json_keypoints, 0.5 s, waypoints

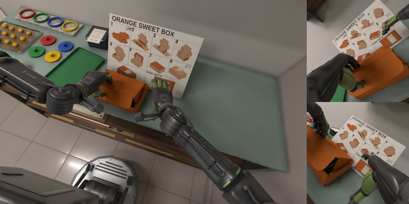R 481 -198 956, 24 26 -93, 91 28 31, 96, tips 15 -36 106, 21 130 107, 4 130 108, -13 131 104, -30 124 84. L 461 6 984, 32 -3 -95, -94 9 -33, 44, tips 15 -16 124, 21 -75 125, 4 -76 125, -13 -71 122, -27 -73 109. Base. Camera 184 -249 1510, 46 7 -89, 28 -96 6
{"right": {"points": [452.2, -229.6, 1067.9, 428.7, -214.1, 937.6, 534.1, -182.0, 974.1], "thumb": [15.0, -35.9, 106.5], "index": [21.5, 130.0, 107.1], "middle": [4.2, 130.2, 108.5], "ring": [-12.7, 130.8, 104.4], "little": [-30.4, 124.1, 84.4]}, "left": {"points": [422.0, 9.8, 1097.0, 430.7, 9.1, 973.1, 491.1, 3.7, 994.0], "thumb": [15.0, -16.3, 124.1], "index": [21.0, -75.4, 125.2], "middle": [4.2, -75.6, 125.0], "ring": [-12.7, -70.6, 121.7], "little": [-27.4, -72.7, 109.1]}, "base": [0.0, 0.0, 0.000]}

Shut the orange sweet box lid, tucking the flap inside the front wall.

{"right": {"points": [471.2, -236.4, 1046.3, 431.0, -185.5, 929.8, 544.5, -176.6, 952.4], "thumb": [14.9, -36.0, 106.3], "index": [21.4, 130.0, 107.0], "middle": [3.8, 131.1, 107.5], "ring": [-12.8, 131.0, 104.3], "little": [-30.4, 125.0, 83.4]}, "left": {"points": [422.3, 9.8, 1096.6, 431.9, 9.0, 973.0, 490.7, 3.7, 993.4], "thumb": [15.0, -18.0, 123.7], "index": [21.0, -74.5, 124.4], "middle": [4.2, -74.9, 124.9], "ring": [-12.7, -70.4, 121.7], "little": [-27.4, -72.6, 109.1]}, "base": [0.1, 0.0, 0.000]}
